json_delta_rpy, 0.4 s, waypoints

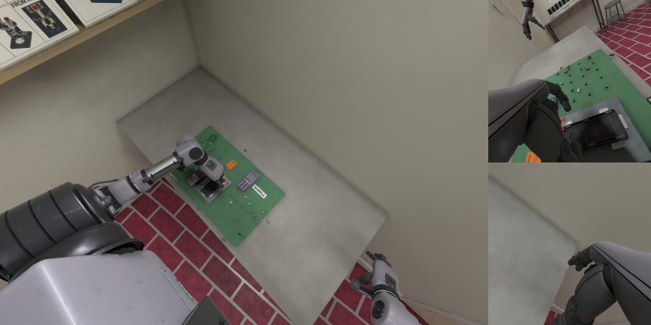R 428 -319 131, 0 0 -100, 100 0 0, 96, tips 15 -12 123, 26 105 124, 5 106 125, -16 106 122, -40 102 103. L 286 314 62, -6 -1 -100, -22 97 0, 30, tips 15 -15 110, 24 -78 111, 5 -44 74, -11 -40 66, -27 -38 60. Base. Head 45 68. Camera 201 40 889, 27 27 -92, 70 -71 0

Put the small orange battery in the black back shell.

{"right": {"position": {"x": -0.4, "y": -0.2, "z": -0.1}, "rotation": {"roll": 0.6, "pitch": -0.2, "yaw": 0.4}, "thumb": {"thumb_x": 0.0, "thumb_y": 0.1, "thumb_z": 0.0}, "index": {"index_x": 0.0, "index_y": -0.1, "index_z": 0.0}, "middle": {"middle_x": 0.0, "middle_y": -0.1, "middle_z": 0.0}, "ring": {"ring_x": 0.0, "ring_y": -0.1, "ring_z": 0.0}}, "left": {"position": {"x": 46.5, "y": 8.2, "z": 8.4}, "rotation": {"roll": -0.1, "pitch": -0.4, "yaw": 29.6}, "grip": 0.33, "thumb": {"thumb_x": 0.1, "thumb_y": 1.4, "thumb_z": 0.5}, "index": {"index_x": 0.4, "index_y": -1.1, "index_z": 0.4}, "middle": {"middle_x": 0.0, "middle_y": -0.1, "middle_z": -0.4}, "ring": {"ring_x": -0.2, "ring_y": -0.2, "ring_z": 0.0}, "little": {"little_x": 0.0, "little_y": 0.0, "little_z": -0.2}}, "base": {"forward": 0.1, "left": -0.3, "turn_left": 0.0}}
